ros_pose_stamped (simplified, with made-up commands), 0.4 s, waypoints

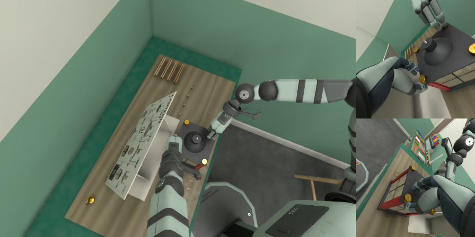R 467 -19 204, -1 7 -100, -27 96 7, 35, tips 12 16 104, 20 63 105, 5 63 106, -8 34 55. L 495 153 203, 5 -4 -100, -79 60 -7, 35, tips 12 -16 104, 20 -63 105, 5 -63 105, -8 -34 55. Base. Camera 388 274 880, 28 -27 -92, -53 -85 8
right_pose: {position: {x: 0.4673, y: -0.0190, z: 0.2043}, orientation: {x: 0.137, y: -0.990, z: -0.034, w: 0.002}}
right_gripper: {position: 0.0346}
right_thumb: {thumb_x: 0.0123, thumb_y: 0.0157, thumb_z: 0.1042}
right_index: {index_x: 0.0198, index_y: 0.0629, index_z: 0.1054}
right_middle: {middle_x: 0.0054, middle_y: 0.0629, middle_z: 0.1055}
right_ring: {ring_x: -0.0081, ring_y: 0.0337, ring_z: 0.0550}
left_pose: {position: {x: 0.4950, y: 0.1529, z: 0.2026}, orientation: {x: -0.444, y: 0.895, z: -0.030, w: 0.015}}
left_gripper: {position: 0.0348}
left_thumb: {thumb_x: 0.0123, thumb_y: -0.0155, thumb_z: 0.1044}
left_index: {index_x: 0.0204, index_y: -0.0626, index_z: 0.1053}
left_middle: {middle_x: 0.0054, middle_y: -0.0632, middle_z: 0.1054}
left_ring: {ring_x: -0.0083, ring_y: -0.0339, ring_z: 0.0551}
base: {forward: 0.0000, left: 0.0000, turn_left: 0.000}

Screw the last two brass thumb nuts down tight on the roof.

right_pose: {position: {x: 0.4673, y: -0.0207, z: 0.2044}, orientation: {x: 0.477, y: -0.878, z: -0.029, w: 0.016}}
right_gripper: {position: 0.0351}
right_thumb: {thumb_x: 0.0125, thumb_y: 0.0158, thumb_z: 0.1042}
right_index: {index_x: 0.0198, index_y: 0.0630, index_z: 0.1054}
right_middle: {middle_x: 0.0055, middle_y: 0.0631, middle_z: 0.1056}
right_ring: {ring_x: -0.0081, ring_y: 0.0340, ring_z: 0.0549}
left_pose: {position: {x: 0.4964, y: 0.1524, z: 0.2037}, orientation: {x: -0.645, y: 0.763, z: -0.027, w: 0.023}}
left_gripper: {position: 0.0354}
left_thumb: {thumb_x: 0.0125, thumb_y: -0.0156, thumb_z: 0.1045}
left_index: {index_x: 0.0203, index_y: -0.0627, index_z: 0.1053}
left_middle: {middle_x: 0.0054, middle_y: -0.0638, middle_z: 0.1055}
left_ring: {ring_x: -0.0084, ring_y: -0.0339, ring_z: 0.0556}
base: {forward: 0.0000, left: 0.0001, turn_left: 0.000}
